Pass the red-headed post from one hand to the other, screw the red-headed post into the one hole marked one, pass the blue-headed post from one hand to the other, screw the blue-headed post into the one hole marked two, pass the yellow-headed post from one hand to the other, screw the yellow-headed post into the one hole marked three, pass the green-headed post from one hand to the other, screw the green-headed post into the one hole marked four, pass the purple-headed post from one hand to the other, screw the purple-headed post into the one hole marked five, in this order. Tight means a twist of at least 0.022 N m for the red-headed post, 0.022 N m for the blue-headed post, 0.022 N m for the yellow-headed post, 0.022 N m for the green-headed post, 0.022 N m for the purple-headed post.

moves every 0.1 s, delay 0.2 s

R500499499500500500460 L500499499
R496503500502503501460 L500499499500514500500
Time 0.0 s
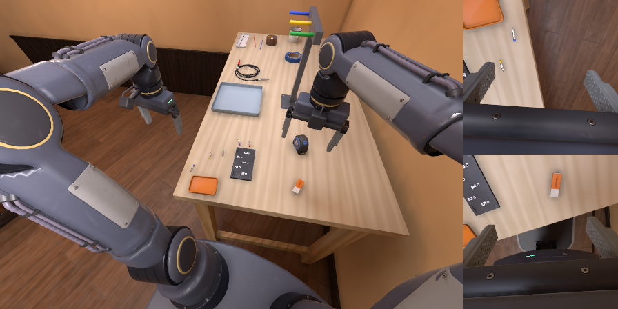C552 R546599341500600500591500459110e562536264 L442608364500600500409500541110e433535288

R488510502506509503460 L501499499500537500500
R483514504509513505500 L501499498500552500500
R481515505509514506460 L500499498501554500500
R480516505509514507460 L500499499501554500500
R479517505509514507460 L501499499500556500500
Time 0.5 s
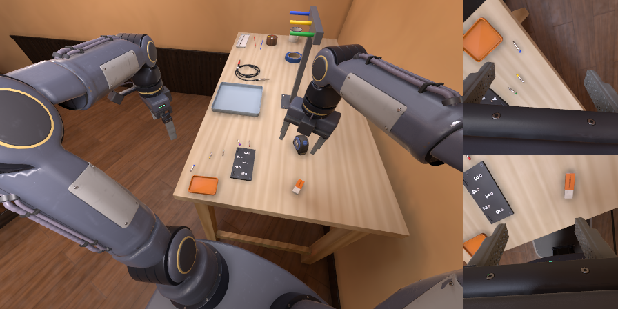C552 R541603343496599509584509447074e562535262 L442608364500600500445500583110e433535288

R479516505509514508463 L501499499500556500500
R480515505509514508500 L500500499500556500460
R480515504509514509500 L510503502501545500460
R480515504509514509500 L525509507503529500460
R480515505508514510500 L536514511504519501500
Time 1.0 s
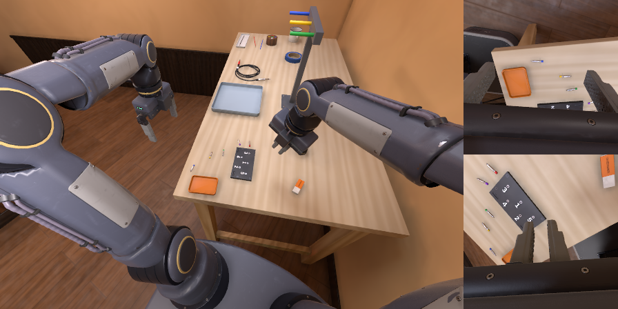C552 R529612346487595527565529430016e560534259 L442608365500600500543500590110e434535288

R480515505507513510500 L540517513505517501460
R484513504506511509500 L542517514505517500460
R489508502505508507500 L541516514505517500470
R493504500503504504500 L542516513505518501500
L543517513505518502500
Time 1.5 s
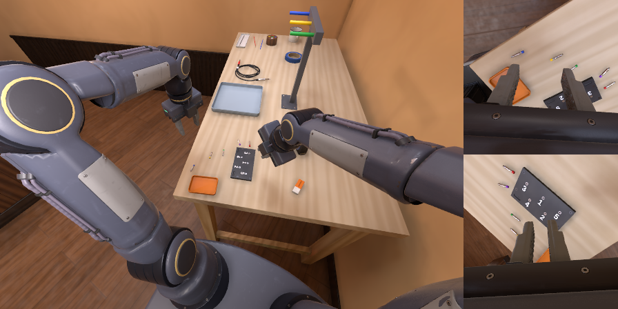C552 R519620349479588543541548422016e557534258 L462617372501600507573495568044e436536296

L542516514505517502500
L542516514505517502500
L541516514504517502500
L541516513504517502500
L542517514505517502500
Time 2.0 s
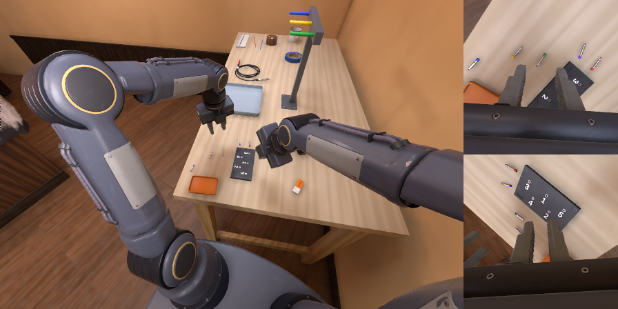C552 R518621349478587545538550422016e556533258 L484626380500599515591494540036e442539309

L542516514505517503500
L540517513505517503500
L538517513505516503500
L532520510504513503500
L522524506503508502500
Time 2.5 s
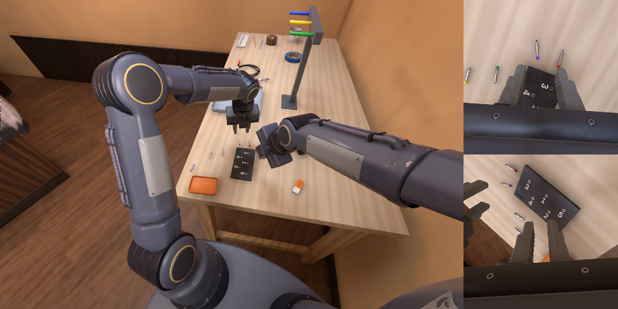C552 R518621349478587545538550422016e556533258 L507636388501597522600497509036e454545323

L511523503502505501500
L503518501
L500510499
L500504498
L500500499
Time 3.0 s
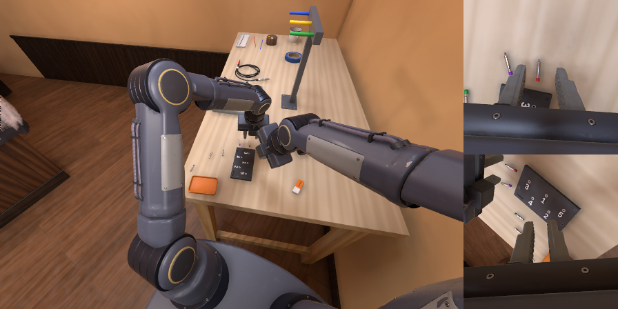C552 R518621349478587545538550422016e556533258 L515647391501597526600500497036e463552331

hold
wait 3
L500498499
hold
L500498498
hold
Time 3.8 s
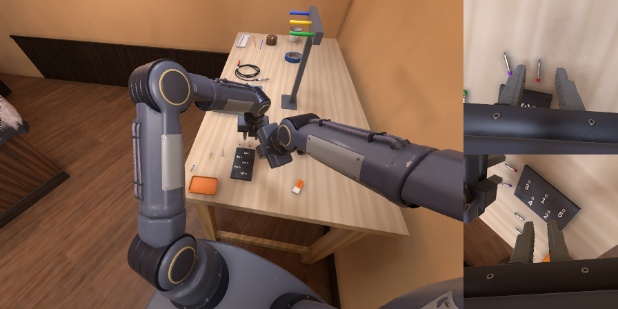C552 R518621349478587545538550422016e556533258 L515648391501597526600500497036e463552331

L500499499
L500501500500500500484
L499509503
L499516505
L499518505
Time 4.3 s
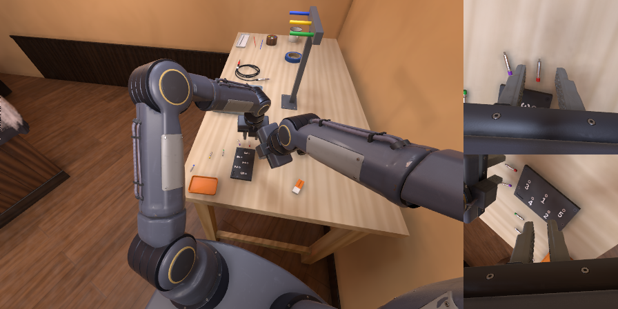C552 R518621349478587545538550422016e556533258 L515648391501597526600500497034e463552331

L500515504
L500509502
L500504500
hold
hold
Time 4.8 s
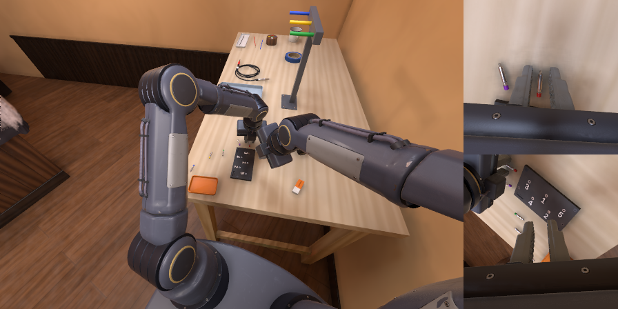C552 R518621349478587545538550422016e556533258 L514656394501597526600500497020e465556335

L500500499501499500480
hold
L500500499500500500500
hold
hold
hold
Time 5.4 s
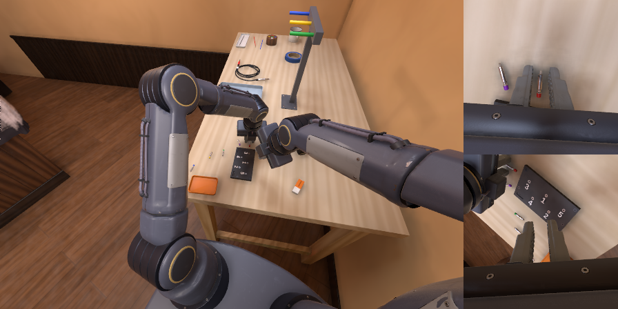C552 R518621349478587545538550422016e556533258 L514656394501596526600500498012e465556335

hold
hold
L500484499
L500469499
R499499498 L500465497497499498500
L499473494493497497500
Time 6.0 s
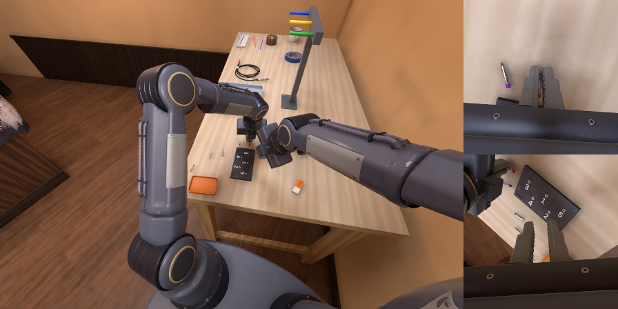C552 R518621349478587545538550422016e556533258 L514652394501596526600500498005e464555334

L496483491489495495500
L496492489485494494500
L496496487483493494500
L496497486483493495500
L495496487483493495500
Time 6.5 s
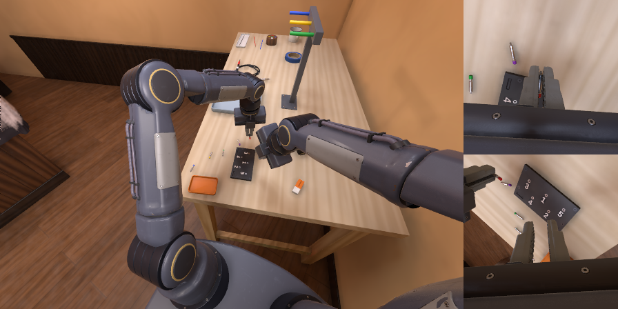C552 R518621349478587545538550422016e556533258 L513642390507599508599492506005e458553333

L495495487482493495500
L495495487482493495500
L496496486482493496500
L496495487483493497500
R500500501 L495495487483493497500
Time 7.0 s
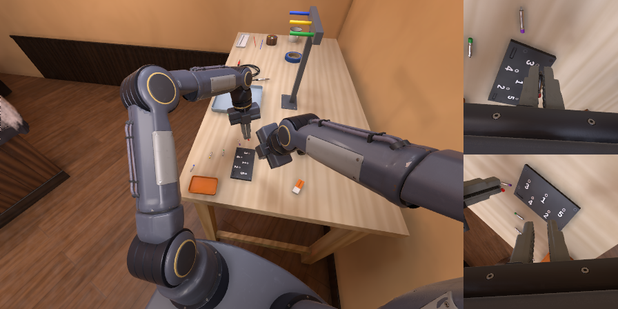C552 R518621349478587545538550422016e556533258 L510640383518596477596487523005e454558337

R494502513 L495494487482494498500
R487505527 L495494487481494498500
R483506535 L495495488481494498500
R483506535 L496495488482495499500
R487504526 L497495490487496499500
